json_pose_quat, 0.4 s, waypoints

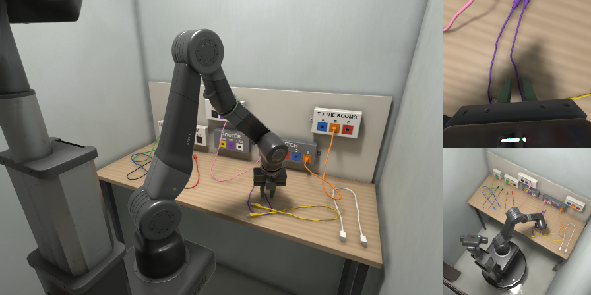R 424 -208 24, 25 13 -96, 43 -90 0, 24. Base. Camera -345 -433 555, 81 43 -39, 46 -89 -2
{"arm": {"position": [0.424, -0.208, 0.024], "rotation": [0.034, -0.965, -0.220, -0.139], "gripper": 0.024}, "base": [0.000, 0.000, 0.000]}

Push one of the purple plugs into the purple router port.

{"arm": {"position": [0.416, -0.211, 0.101], "rotation": [0.034, -0.965, -0.221, -0.139], "gripper": 0.036}}
